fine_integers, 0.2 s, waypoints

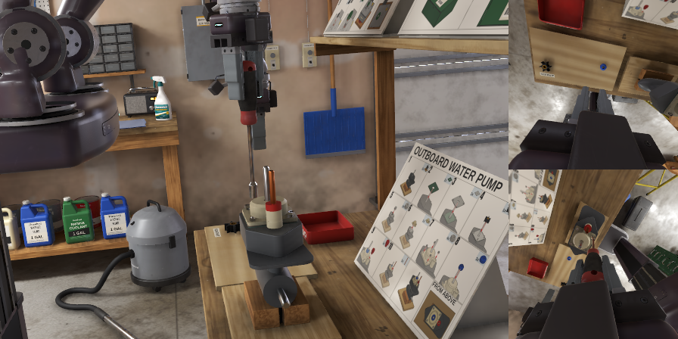R 380 -137 434, 0 0 -100, -78 -62 0, 33. L 437 184 284, 0 0 -100, 1 -100 0, 19. Base. Camera 267 -1110 533, 12 97 -23, 99 -14 -7
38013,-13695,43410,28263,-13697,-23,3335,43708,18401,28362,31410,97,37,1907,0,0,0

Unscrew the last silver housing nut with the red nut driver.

37442,-14264,43155,24170,-20064,-49,0,43707,18415,28361,31407,68,46,1907,18,-6,-1
